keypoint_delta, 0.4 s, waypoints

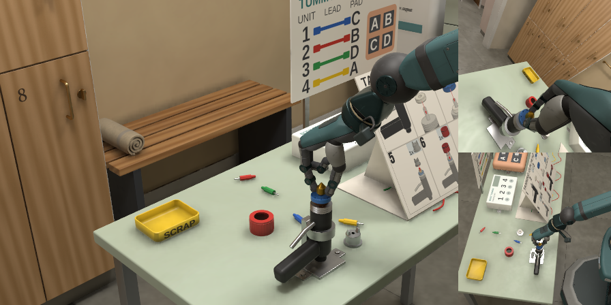R 129 542 960, 0 100 0, -81 0 58, 5, tips 15 32 125, 16 60 126, 6 44 74. Camera 704, -2 44 90, 100 5 0

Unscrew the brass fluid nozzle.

R500500500496500503504500497t501513497i502490496m500500495
